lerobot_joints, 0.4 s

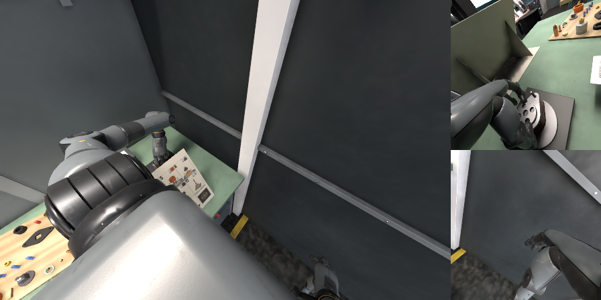R joints -47 16 -28 122 -22 -39 30, 293 -197 834, 1 1 -100, 100 0 1, 96, tips 17 -13 122, 29 106 123, 6 107 125, -18 107 121. L joints -10 69 -9 72 88 -96 -144, 245 623 873, -3 14 -99, 58 81 10, 23, tips 17 -20 109, 26 -74 109, 6 -45 64, -14 -42 57. Torso joints 799. Base. Head 40 52. Camera 108 49 1547, 48 40 -78, 64 -77 0
{"right_j1.pos": -46.6, "right_j2.pos": 16.4, "right_j3.pos": -27.5, "right_j4.pos": 122.0, "right_j5.pos": -22.0, "right_j6.pos": -38.9, "right_j7.pos": 29.8, "right_grip.pos": 100, "right_thumb_x.pos": 16.8, "right_thumb_y.pos": -12.8, "right_thumb_z.pos": 121.9, "right_index_x.pos": 29.1, "right_index_y.pos": 106.0, "right_index_z.pos": 123.5, "right_middle_x.pos": 5.6, "right_middle_y.pos": 107.0, "right_middle_z.pos": 124.6, "right_ring_x.pos": -18.0, "right_ring_y.pos": 106.8, "right_ring_z.pos": 121.1, "left_j1.pos": -9.9, "left_j2.pos": 68.6, "left_j3.pos": -8.7, "left_j4.pos": 71.8, "left_j5.pos": 88.3, "left_j6.pos": -95.5, "left_j7.pos": -143.8, "left_grip.pos": 24, "left_thumb_x.pos": 17.0, "left_thumb_y.pos": -19.9, "left_thumb_z.pos": 108.5, "left_index_x.pos": 26.5, "left_index_y.pos": -74.1, "left_index_z.pos": 109.3, "left_middle_x.pos": 5.6, "left_middle_y.pos": -45.0, "left_middle_z.pos": 63.6, "left_ring_x.pos": -13.5, "left_ring_y.pos": -42.4, "left_ring_z.pos": 56.7, "t1.pos": 798.6, "forward.pos": 0.0, "left.pos": 0.0, "turn_left.pos": 0.0, "pan.pos": 40.0, "tilt.pos": 51.6}

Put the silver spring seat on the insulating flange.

{"right_j1.pos": -46.6, "right_j2.pos": 16.4, "right_j3.pos": -27.5, "right_j4.pos": 122.0, "right_j5.pos": -21.9, "right_j6.pos": -38.9, "right_j7.pos": 29.8, "right_grip.pos": 100, "right_thumb_x.pos": 16.8, "right_thumb_y.pos": -12.7, "right_thumb_z.pos": 121.9, "right_index_x.pos": 29.1, "right_index_y.pos": 105.9, "right_index_z.pos": 123.5, "right_middle_x.pos": 5.6, "right_middle_y.pos": 107.0, "right_middle_z.pos": 124.6, "right_ring_x.pos": -18.0, "right_ring_y.pos": 106.8, "right_ring_z.pos": 121.1, "left_j1.pos": -6.8, "left_j2.pos": 65.5, "left_j3.pos": -11.6, "left_j4.pos": 67.4, "left_j5.pos": 85.7, "left_j6.pos": -93.8, "left_j7.pos": -145.6, "left_grip.pos": 8, "left_thumb_x.pos": 21.5, "left_thumb_y.pos": -43.6, "left_thumb_z.pos": 99.0, "left_index_x.pos": 24.5, "left_index_y.pos": -51.9, "left_index_z.pos": 99.6, "left_middle_x.pos": 5.6, "left_middle_y.pos": -45.0, "left_middle_z.pos": 63.6, "left_ring_x.pos": -13.3, "left_ring_y.pos": -41.6, "left_ring_z.pos": 57.1, "t1.pos": 798.6, "forward.pos": 0.2, "left.pos": 0.0, "turn_left.pos": 0.0, "pan.pos": 40.0, "tilt.pos": 51.6}
